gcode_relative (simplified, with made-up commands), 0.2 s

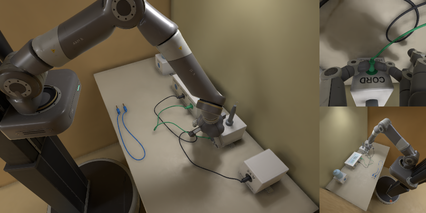R 703 -43 48, 19 15 -97, -32 94 8, 7, tips 0 -18 157, 30 95 176, 0 12 160, -30 94 176. Base. Camera 441 -551 816, 5 69 -72, 99 -11 -3

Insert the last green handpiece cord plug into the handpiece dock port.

G91 G1 X0.0 Y0.1 Z0.0 A0.0 B0.0 C0.0 S10.8
M100 (thumb) 0.0 -5.1 1.8
M100 (middle) 0.0 7.8 2.4
M100 (base) -0.4 0.0 0.0
